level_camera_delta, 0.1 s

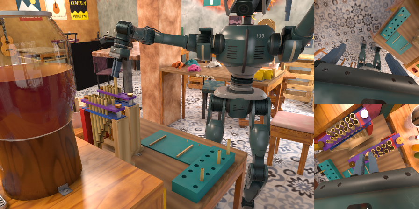R -198 230 1057, -26 95 -17, -56 0 83, 12. L 494 3 823, 0 100 0, -96 0 29, 110. Base. Camera 615, -1 34 94, 100 2 0

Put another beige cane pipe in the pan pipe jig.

R501534501500500500497 L500500500 B500500500
